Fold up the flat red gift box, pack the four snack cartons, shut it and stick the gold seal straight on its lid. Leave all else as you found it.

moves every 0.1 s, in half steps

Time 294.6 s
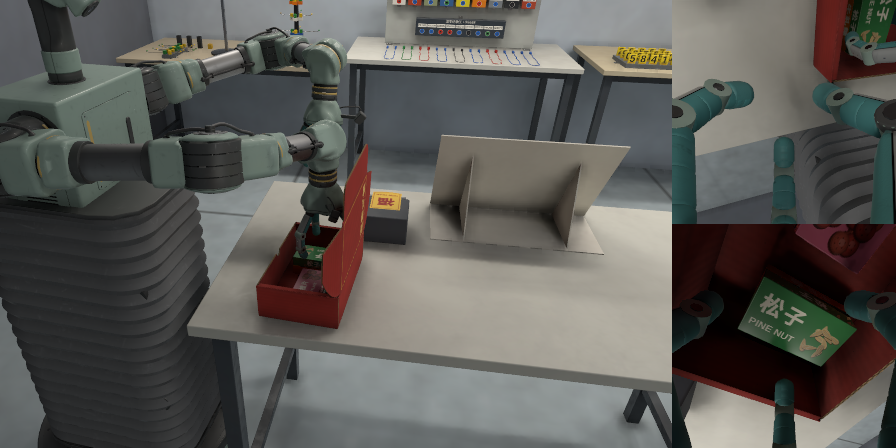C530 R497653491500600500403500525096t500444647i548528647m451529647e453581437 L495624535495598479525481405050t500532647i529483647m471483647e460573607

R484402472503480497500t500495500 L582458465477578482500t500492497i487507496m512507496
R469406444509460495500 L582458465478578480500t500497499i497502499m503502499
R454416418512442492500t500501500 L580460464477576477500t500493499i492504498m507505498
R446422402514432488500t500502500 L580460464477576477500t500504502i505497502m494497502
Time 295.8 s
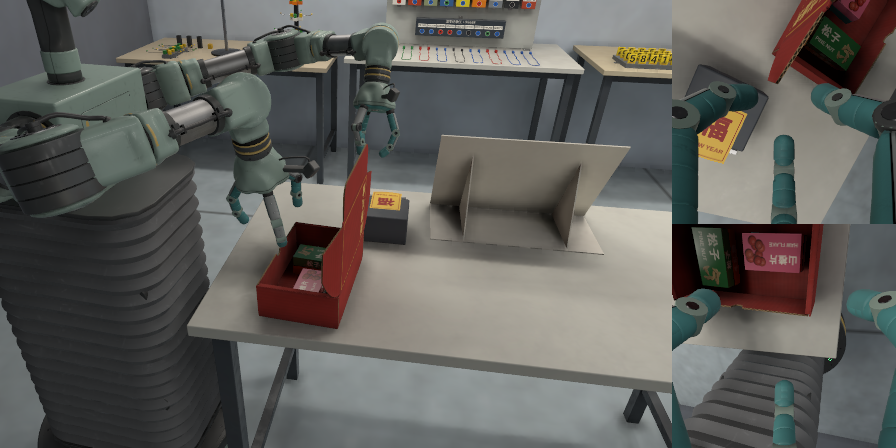C530 R476615450514597522433526430100t500442647i550529647m450529647e421561384 L523611523491591459438462432046t500531647i526485646m474485647e470569587

R538468403503424471500 L498498499
R571482408502424468500
R592492415500426468500
R595498423500432468500
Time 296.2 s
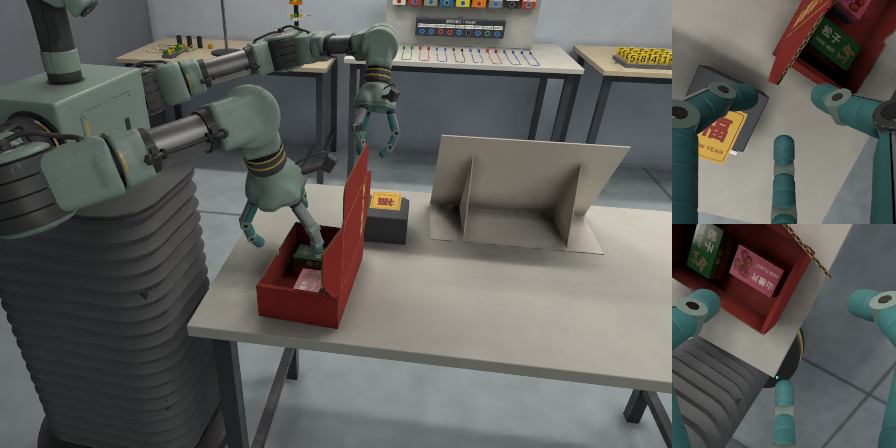C530 R487610432519593533480536409100t500442647i550529647m450529647e415564377 L523611523491591459438462431046t500531647i526485646m474485647e470569587

R568498446499452476500
R534498471500474485500
hold
hold
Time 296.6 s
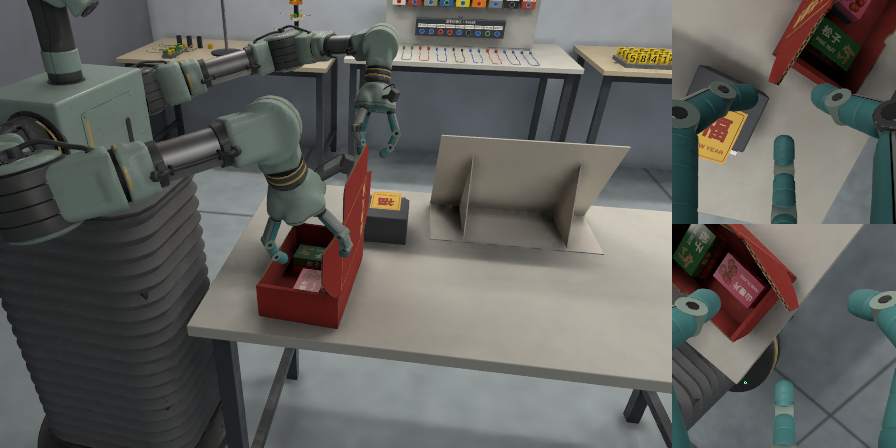C530 R494611427521591536498537407100t500442647i550529647m450529647e417566378 L523611523491591459438462431046t500531647i526485646m474485647e470569587

hold
hold
hold
hold
R498498504 L496498498
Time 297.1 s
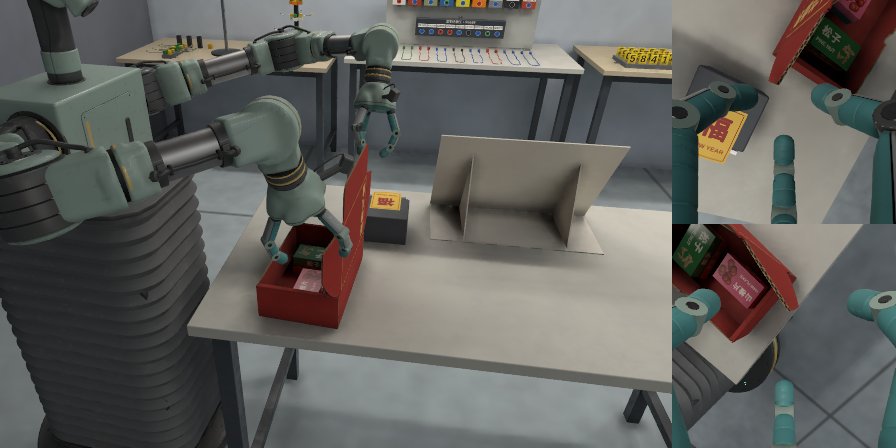C530 R494611427522591536498537407100t500442647i550529647m450529647e417566378 L523611523491591459438462431046t500531647i526485646m474485647e470569587

R498498506 L496498498
hold
hold
hold
Rt500504500i496498500m503498500
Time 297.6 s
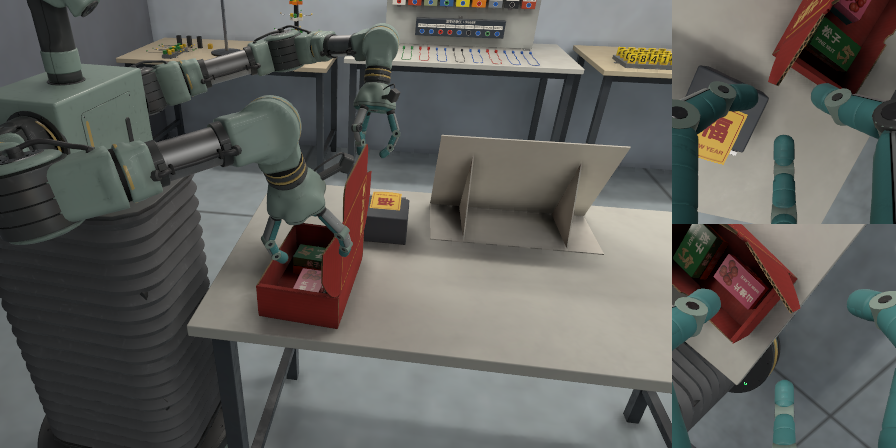C530 R494611428522591536498537407100t500442647i550529647m450529647e417566378 L523611523491591459438462431046t500531647i526485646m474485647e470569587

Rt500512500i490494500m510494500
Ri490494500
Rt500509500i490494500m510494500
Rt500507500i490494500m510494500
